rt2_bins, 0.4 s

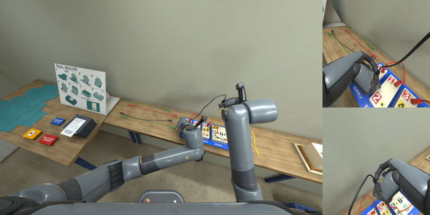R 511 -312 227, 59 40 -70, 42 -90 -16, 0, tips 15 36 108, 25 56 110, 6 46 63, -14 43 56. L 495 -172 60, 39 -56 -74, -68 -71 18, 0, tips 17 -35 108, 25 -56 109, 6 -45 63, -14 -43 56. Base. Head 0 48. Camera 129 0 622, 67 0 -74, 0 -100 0

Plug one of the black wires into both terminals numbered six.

0 128 128 128 128 128 128 255 128 128 128 128 128 128 128 128 128 128 128 128 128 128 126 128 128 128 255 128 128 128 128 128 128 128 128 128 128 128 128 128 128 128 128 128
